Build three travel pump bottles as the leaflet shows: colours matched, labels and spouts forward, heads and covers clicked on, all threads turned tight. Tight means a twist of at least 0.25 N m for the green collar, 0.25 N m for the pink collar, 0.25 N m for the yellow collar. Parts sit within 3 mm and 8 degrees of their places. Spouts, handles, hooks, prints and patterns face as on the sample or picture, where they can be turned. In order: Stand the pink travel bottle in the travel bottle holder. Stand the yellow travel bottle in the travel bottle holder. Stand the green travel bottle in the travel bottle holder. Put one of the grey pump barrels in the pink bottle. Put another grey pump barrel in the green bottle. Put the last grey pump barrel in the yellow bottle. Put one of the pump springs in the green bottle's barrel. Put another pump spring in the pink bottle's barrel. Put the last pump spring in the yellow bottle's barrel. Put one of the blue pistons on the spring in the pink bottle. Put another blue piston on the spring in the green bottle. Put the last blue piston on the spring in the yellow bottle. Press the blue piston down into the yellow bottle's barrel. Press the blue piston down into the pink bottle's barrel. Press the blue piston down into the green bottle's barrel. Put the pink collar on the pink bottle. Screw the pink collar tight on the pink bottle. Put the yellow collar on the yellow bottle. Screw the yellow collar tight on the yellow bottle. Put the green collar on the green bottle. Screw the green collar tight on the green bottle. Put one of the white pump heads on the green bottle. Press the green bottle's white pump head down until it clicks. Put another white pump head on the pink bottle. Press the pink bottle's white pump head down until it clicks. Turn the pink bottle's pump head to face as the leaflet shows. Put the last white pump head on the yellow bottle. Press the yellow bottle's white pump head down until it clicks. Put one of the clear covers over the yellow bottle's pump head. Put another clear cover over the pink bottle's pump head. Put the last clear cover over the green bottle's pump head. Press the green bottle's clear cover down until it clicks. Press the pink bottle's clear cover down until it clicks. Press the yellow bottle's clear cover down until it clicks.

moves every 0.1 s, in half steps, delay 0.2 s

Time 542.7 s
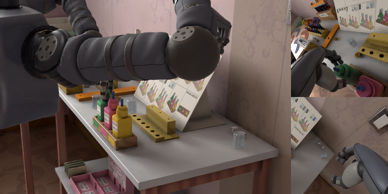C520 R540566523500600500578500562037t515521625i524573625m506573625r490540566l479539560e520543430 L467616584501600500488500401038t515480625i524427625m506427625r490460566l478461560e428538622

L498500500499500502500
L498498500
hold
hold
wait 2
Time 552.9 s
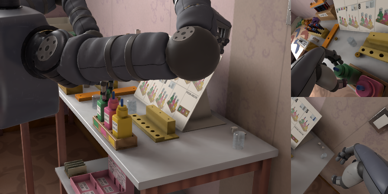C520 R540566523500600500578500562037t515521625i524573625m506573625r490540566l479539560e520543430 L467616584500600500488500401038t515480625i524427625m506427625r490460566l478461560e428538622

hold
hold
L500498500501498498500
hold
L498498500
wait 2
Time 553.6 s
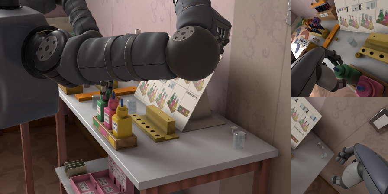C520 R540566523500600500578500562037t515521625i524573625m506573625r490540566l479539560e520543430 L467616584501600500489500401038t515480625i524427625m506427625r490460566l478461560e428538622

hold
hold
hold
hold
L500502500499502502500
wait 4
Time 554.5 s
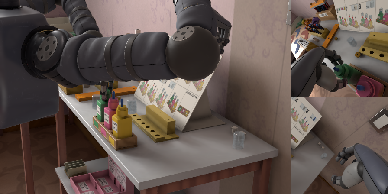C520 R540566523500600500578500562037t515521625i524573625m506573625r490540566l479539560e520543430 L467616584500600500488500401038t515480625i524427625m506427625r490460566l478461560e427538622

hold
hold
L500500500502498500500
hold
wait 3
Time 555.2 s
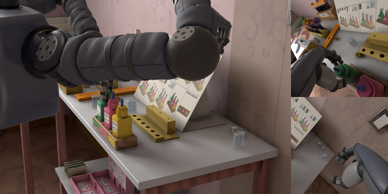C520 R540566523500600500578500562037t515521625i524573625m506573625r490540566l479539560e520543430 L467616584500600501489501401038t515480625i524427625m506427625r490460566l478461560e428538622

hold
L500498500498502499500
hold
L498498500500500500500
L498500500
hold
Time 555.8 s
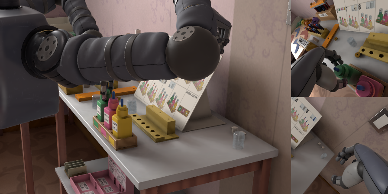C520 R540566523500600500578500562037t515521625i524573625m506573625r490540566l479539560e520543430 L467616584500600500488500401038t515480625i524427625m506427625r490460566l478461560e427538623

hold
hold
L500500500
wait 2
L500502500
hold
L500500500
hold
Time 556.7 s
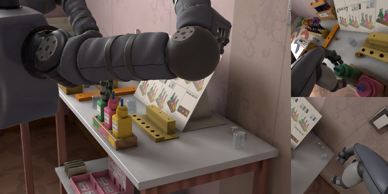C520 R540566523500600500578500562037t515521625i524573625m506573625r490540566l479539560e520543430 L467616584500600500488500401038t515480625i524427625m506427625r490460566l478461560e428538622

hold
hold
hold
hold
L500498500
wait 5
L498500500500500502500
hold
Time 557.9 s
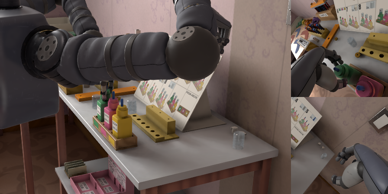C520 R540566523500600500578500562037t515521625i524573625m506573625r490540566l479539560e520543430 L467616584500600500488500401038t515480625i524427625m506427625r490460566l478461560e428538622

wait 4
L500502500
hold
hold
hold
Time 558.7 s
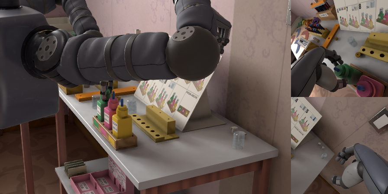C520 R540566523500600500578500562037t515521625i524573625m506573625r490540566l479539560e520543430 L467616584499600500488500401038t515480625i524427625m506427625r490460566l478461560e428538622

hold
L500500500500500498500
L500498500
hold
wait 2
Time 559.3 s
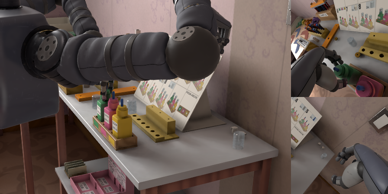C520 R540566523500600500578500562037t515521625i524573625m506573625r490540566l479539560e520543430 L467616584500600500488500401038t515480625i524427625m506427625r490460566l478461560e428538622

hold
hold
hold
L500500500500498500500
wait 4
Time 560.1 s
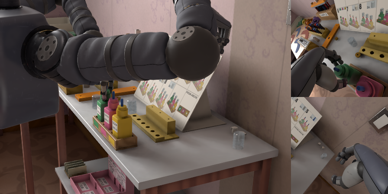C520 R540566523500600500578500562037t515521625i524573625m506573625r490540566l479539560e520543430 L467616584500600500489500401038t515480625i524427625m506427625r490460566l478461560e428538622

hold
L498500499502502500500
hold
L500500500
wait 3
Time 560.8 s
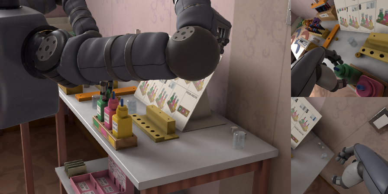C520 R540566523500600500578500562037t515521625i524573625m506573625r490540566l479539560e520543430 L467616584500600501488501401038t515480625i524427625m506427625r490460566l478461560e428538622

hold
L500500500498500500500
hold
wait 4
L499500502
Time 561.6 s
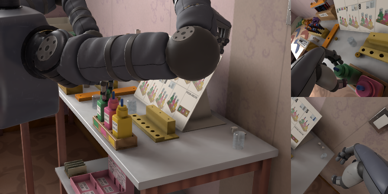C520 R540566523500600500578500562037t515521625i524573625m506573625r490540566l479539560e520543430 L467616584500600500488500401038t515480625i524427625m506427625r490460566l478461560e428538622

hold
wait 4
L500498498
hold
hold
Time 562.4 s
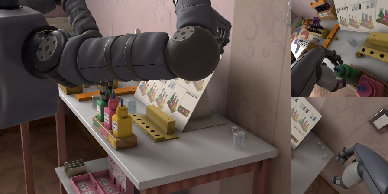C520 R540566523500600500578500562037t515521625i524573625m506573625r490540566l479539560e520543430 L467616584500600500488500401038t515480625i524427625m506427625r490460566l478461560e427538623

hold
hold
hold
L500500500500500502500
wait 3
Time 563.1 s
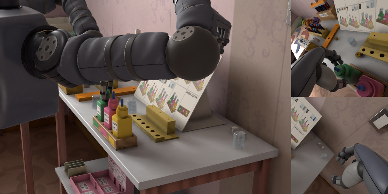C520 R540566523500600500578500562037t515521625i524573625m506573625r490540566l479539560e520543430 L467616584499600500489500401038t515480625i524427625m506427625r490460566l478461560e428538622

hold
L500502500
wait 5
L500498502500500498500
hold
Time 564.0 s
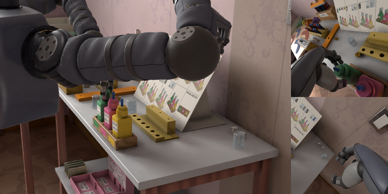C520 R540566523500600500578500562037t515521625i524573625m506573625r490540566l479539560e520543430 L467616584499600500488500401038t515480625i524427625m506427625r490460566l478461560e428538622

hold
hold
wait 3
L498500499e501492496
hold
